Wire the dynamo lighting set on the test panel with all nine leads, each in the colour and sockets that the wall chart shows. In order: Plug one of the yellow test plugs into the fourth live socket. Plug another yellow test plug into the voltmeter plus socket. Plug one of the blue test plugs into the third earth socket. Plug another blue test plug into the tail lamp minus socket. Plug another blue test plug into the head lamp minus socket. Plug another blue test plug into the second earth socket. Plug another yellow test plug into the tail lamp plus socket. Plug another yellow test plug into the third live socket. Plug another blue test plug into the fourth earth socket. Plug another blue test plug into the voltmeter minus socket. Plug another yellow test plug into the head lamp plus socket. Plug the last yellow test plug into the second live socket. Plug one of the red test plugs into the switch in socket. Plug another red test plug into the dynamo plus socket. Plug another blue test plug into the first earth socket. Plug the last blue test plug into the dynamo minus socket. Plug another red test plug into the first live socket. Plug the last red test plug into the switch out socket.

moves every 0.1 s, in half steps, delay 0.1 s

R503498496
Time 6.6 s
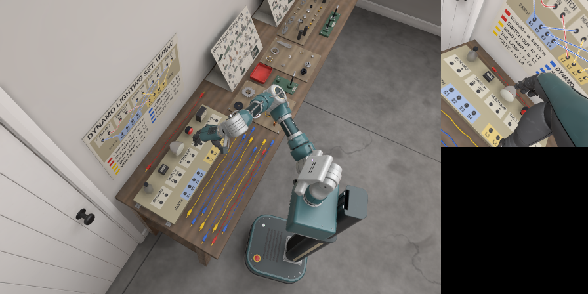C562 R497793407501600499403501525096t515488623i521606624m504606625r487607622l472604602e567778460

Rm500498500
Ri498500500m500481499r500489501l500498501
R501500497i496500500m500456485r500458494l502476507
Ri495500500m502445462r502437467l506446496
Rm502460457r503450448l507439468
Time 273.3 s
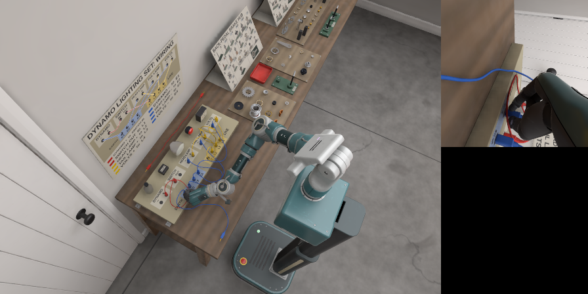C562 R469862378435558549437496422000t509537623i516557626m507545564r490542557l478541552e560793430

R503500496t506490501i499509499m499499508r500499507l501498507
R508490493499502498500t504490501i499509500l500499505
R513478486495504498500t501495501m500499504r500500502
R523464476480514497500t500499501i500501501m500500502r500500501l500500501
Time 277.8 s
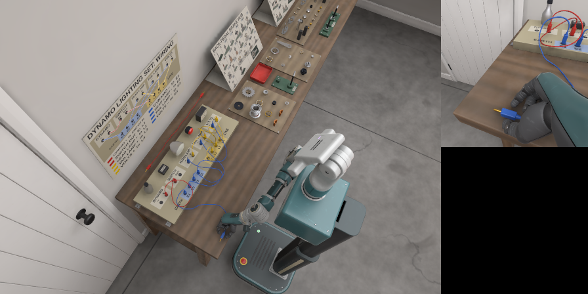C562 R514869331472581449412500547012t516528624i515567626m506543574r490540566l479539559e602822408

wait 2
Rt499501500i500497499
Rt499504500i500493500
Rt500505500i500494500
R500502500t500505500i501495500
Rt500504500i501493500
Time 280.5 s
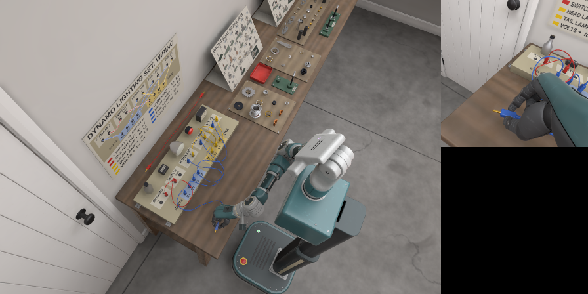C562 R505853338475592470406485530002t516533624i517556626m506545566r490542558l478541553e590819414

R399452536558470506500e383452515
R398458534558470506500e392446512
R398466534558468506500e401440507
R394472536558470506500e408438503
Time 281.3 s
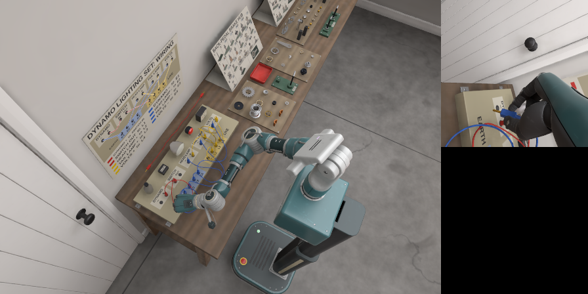C562 R461840357466587536408477469002t516534624i516556625m506545564r490542557l478542552e548796417

R402518534557470507500t501514495i502486495r500501499e448458472
R425540526552472507500
R450558517547474506500
R478560505534480504500
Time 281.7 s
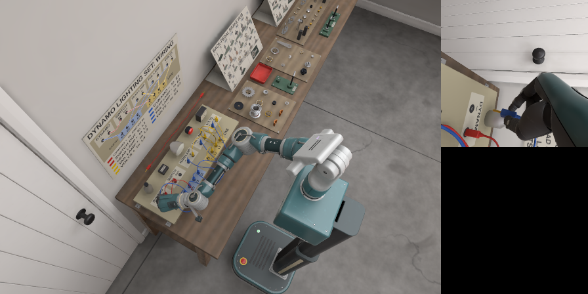C562 R442845365453566558418491444001t516534624i516556626m506545563r490543556l478541551e537788411

R496544500517488502500
R503524496505496502500t501512496i502487495
Rt501507498i502492497
Rt501506499i501493498
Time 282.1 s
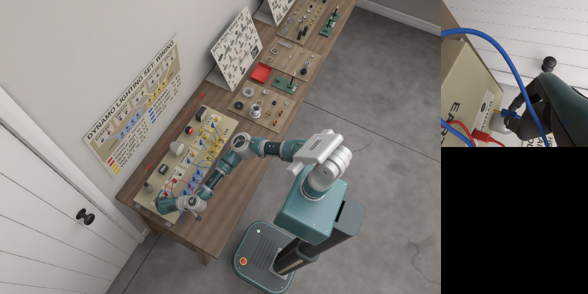C562 R440852365447558562422497437001t516534624i516556626m506545563r490543556l478541551e536790406

R502500499t500506499m500500501r500499501l501500501
hold
Ri501492497m500500502
R503502496
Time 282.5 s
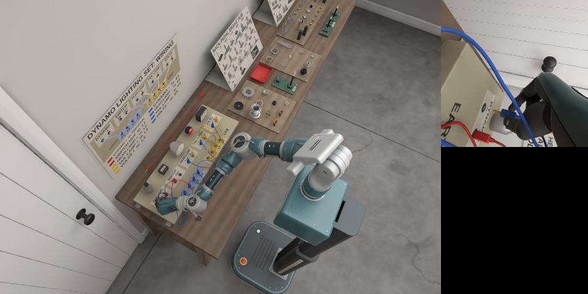C562 R440852365447558562422496437002t516533625i516556626m506545564r490542557l478541552e536791406

R503506496502500499500
R503510496
R503512498503500501500
R503514498
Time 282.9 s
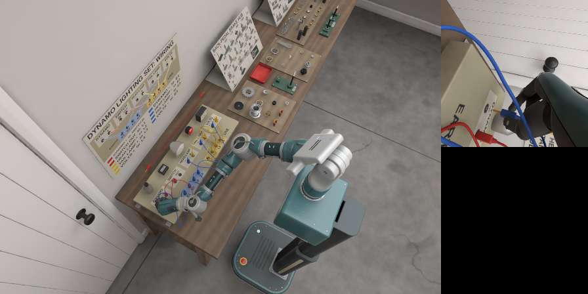C562 R440854365448558563422497437002t516533625i516556625m506545565r490542557l478541552e536791405

R503512498
R501510497
R501508497
R502506499
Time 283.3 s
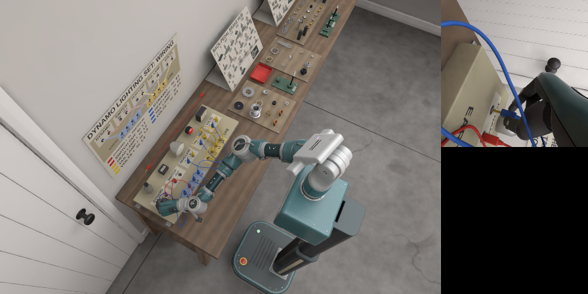C562 R440856365447557563422497437002t516533625i516556625m506545565r490542557l478541552e536793404

R502506499
R502506499
hold
hold
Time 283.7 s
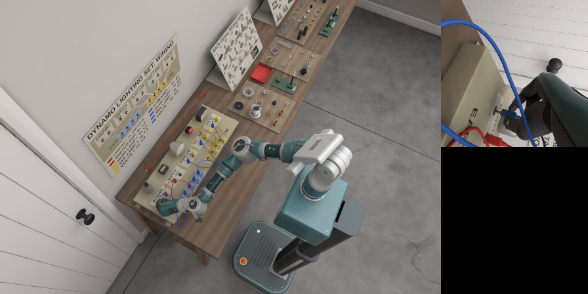C562 R440858365447557563422497437002t515533625i516556625m506545565r490542557l478541552e537793403

hold
R503500501t500510497i501490497r500500501l500500501
R503504501t501515495i503485495
R505508502t501517494i503483493m500500499r500500499l500500499
R505512502t502519494i504481492e498500497
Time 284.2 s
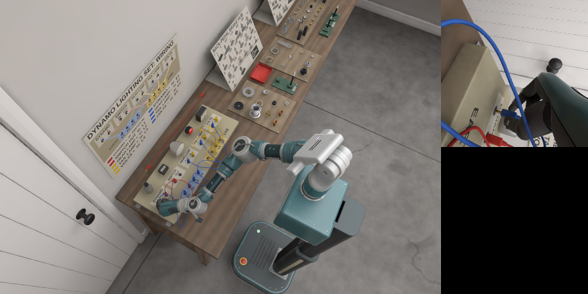C562 R440858365447557563422497437001t515534624i516556626m506545565r490542558l478541553e537794403

R505518502t502522492i504477490m500500498r500501498
R505520504t504525490i501474487
R507524508501500497500t507527489i497473486
R505524513t510530487i504468483
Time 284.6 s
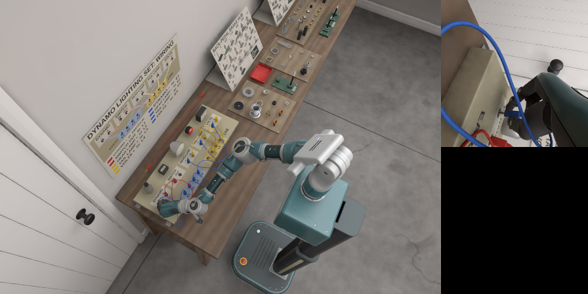C562 R441860364447557562422497437000t508536623i519555626m506545563r490543556l478541551e537794402

R503524517t512533484i506465480
R504524519
R504522516t514532485
R508522514
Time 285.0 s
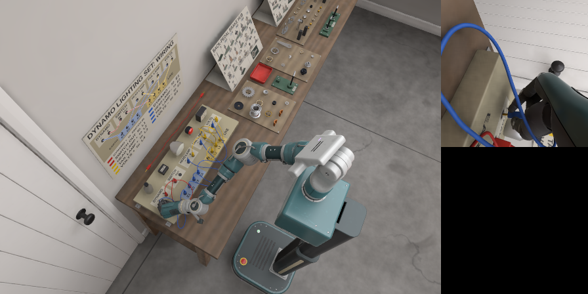C562 R441861364446557562423496436000t503538622i516555626m506545563r490543556l478541551e537795402

hold
R508520514
hold
hold
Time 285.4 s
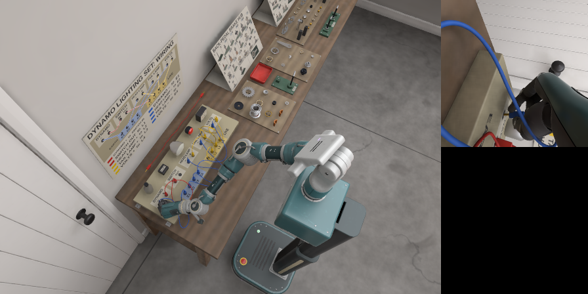C562 R441862364446557562423496436000t502539621i517555626m506545563r490543556l478541551e537795402

hold
R504508507t516529488i506466482
R502500499t515517495i504479490m500500502r500498502l501500501
R502500499t513500501i500498497m500499507r500499504l500499503
R503500501t512493503i499508500r500498506l501498507
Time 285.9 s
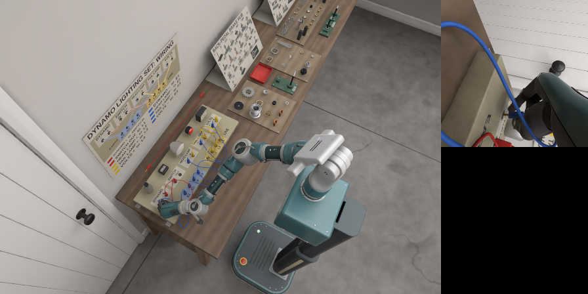C562 R441861364447558562422497437000t502537622i516555626m506545564r490542557l478541552e537795402

R502488503t511493502i499509500l500499504
R497470502t503492502m500500502r500500502
R492464507i500503500m500500502r500500502l500500502
R491472509m500500502
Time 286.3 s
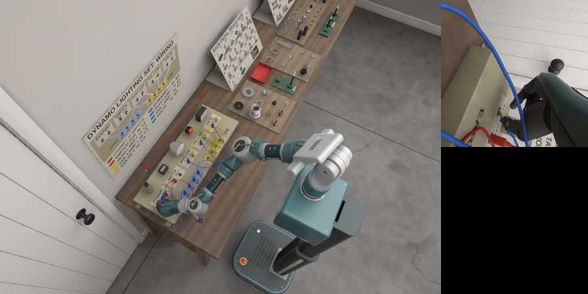C562 R441858365448558563422498437008t516531625i515563625m506544570r490541562l478540557e537794403

R495484507m500500502r500500502
R498494501m500500502r500500502l501500501
Rm500500502
Rt499505499i499499500
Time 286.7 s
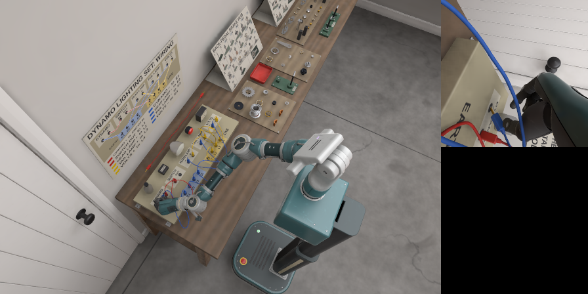C562 R440855366448558563422498437008t516530625i516563625m507544573r490541565l479539559e536792405

Rt499507499i500496500r500499501
hold
Rt500504500i500496500
Rt500503500i500496500
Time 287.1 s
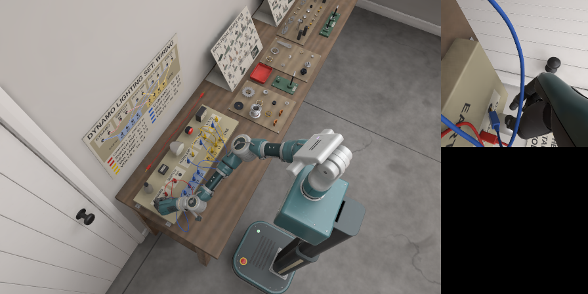C562 R439855366448558563422498437001t515536624i516560625m507544574r490540566l479539559e536792405

Rt500503500i500496500
Rt500503500i500496500
Rt500503500i500496500
Rt500503500i501495500
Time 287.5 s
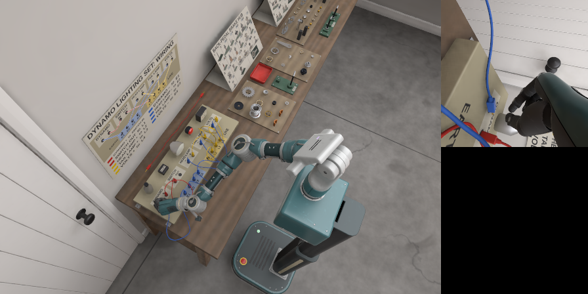C562 R439855366448558563422498437000t515540624i516555626m507544574r490540566l479539559e536792405

Rt500501500i500498500
R502500499t501509497i502490496m500500499r500501498l500500499
R502502499t502518493i503482492m500500497r500500497l500500497
R503506501t502518493i503482492r500500497e496498497
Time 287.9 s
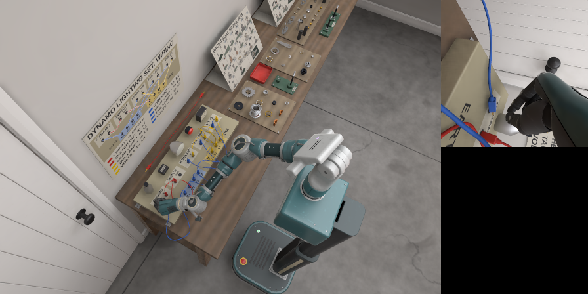C562 R439855366448558563422498437000t515541624i517552625m507544573r490540565l479540559e536792405

R504510500t501509497i500492497m500500497r500500497l501500497
R505512502t500502499i497498499m500500497r500500497l501501498
R505514502t500502499i498498499m500500497r500500497l500500498
R505514502t500502499m500500497r500501498l500501498
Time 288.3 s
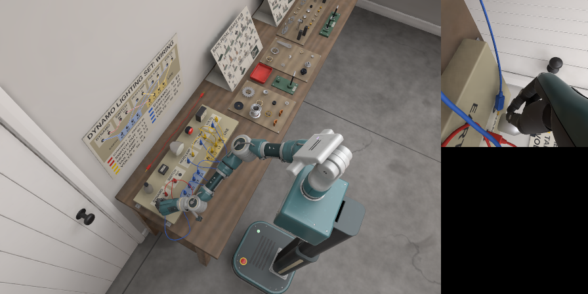C562 R440858366448558563422498437000t515542624i517553625m507544569r490540561l479540555e536792404

R505512502l500500499
R505510502m500500499
Rm500500501l500500501
Rr499501501
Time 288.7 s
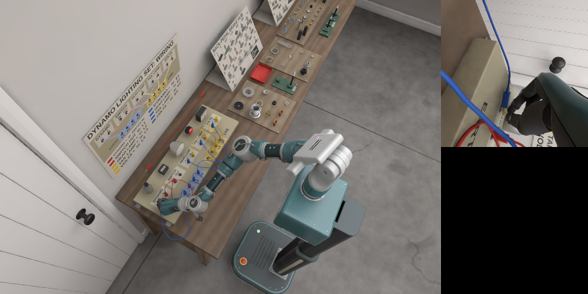C562 R441860367448558563422498437000t514541624i517553625m507544567r491541560l479540554e537794404

hold
hold
hold
R503482496
R503464494
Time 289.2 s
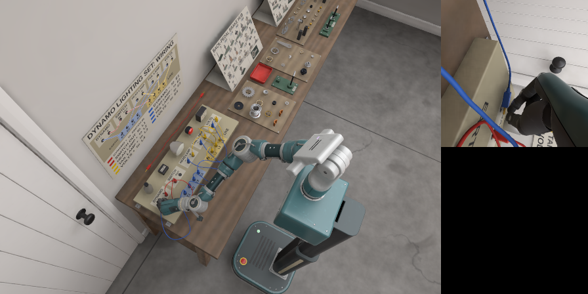C562 R441860367448558563422498437000t514541624i517553625m507544568r490542561l478541555e537794404

R508444489t501498499i500502500m500500502r500499501l500499501
R514434483t500490500i499509501m500500504r500499503l500500502e490470524
R515434482t500486500i498514500m500500506r500499505l500500503e489468522
R515446482t500488501l500500502e492476514
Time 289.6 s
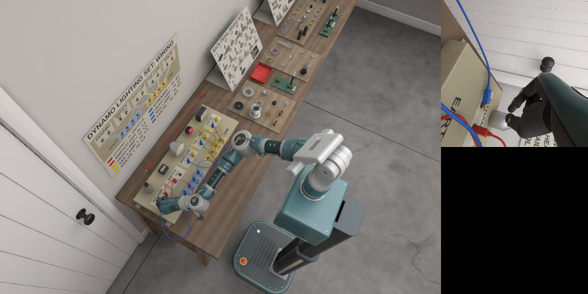C562 R443848365447558563422498437000t515536624i517558626m507544571r490540563l478540556e536790408

R509468488i499507500l500500502e497488506
Re498496501
Rl501500501
Rl501499501
hold
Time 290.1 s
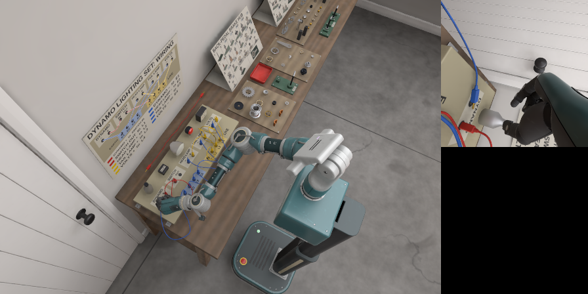C562 R444843363448557563422498437014t515526624i515567626m507544574r490540566l478540559e535786410

Rt500501500 B501505500
B503514500
B505526500
B506537501
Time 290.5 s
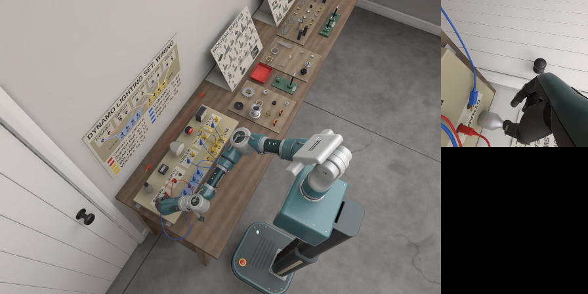C562 R442843362447558563422498437013t515527624i515567626m507544574r490540566l479539559e534786409

B508546501
B509553501
B511557501
B511560501
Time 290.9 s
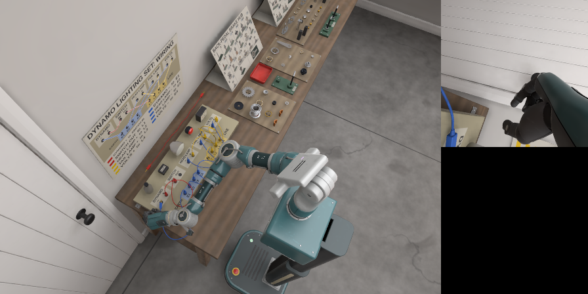C562 R429843345447558563423498437013t515527624i515567626m507544574r490540566l479539559e522787394

B511562501
B511562501
B511559501
B510554501
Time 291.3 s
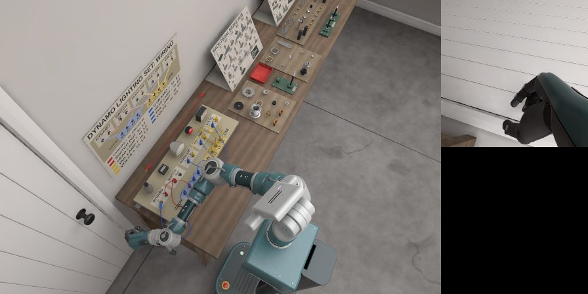C562 R413843324447558562423498437013t515527624i515567626m507544574r490540566l479539559e506786374

B508548501
B507540501
B506531501
B504521500
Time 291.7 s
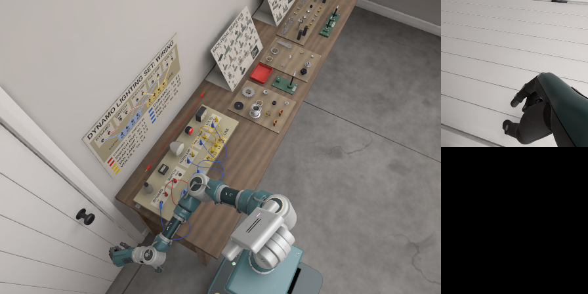C562 R400843308447557563423498436013t515527624i515567626m507544574r490540566l479539559e493786358

B502511500
hold
hold
hold
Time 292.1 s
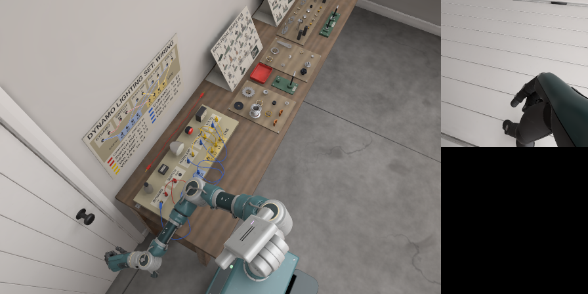C562 R398843305447557562423498436013t515527624i515567626m507544574r490540566l479539559e489786353

hold
hold
R501494497 B500500500
R502486499501498502500
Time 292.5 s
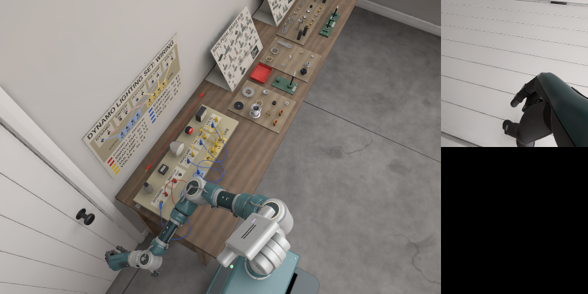C562 R398843306447558562423498436013t515527624i515567626m507544574r490540566l479539559e489786354

R505476504500490504500
R510472510502478508500
R520474523506462515500
R529480536510450517500
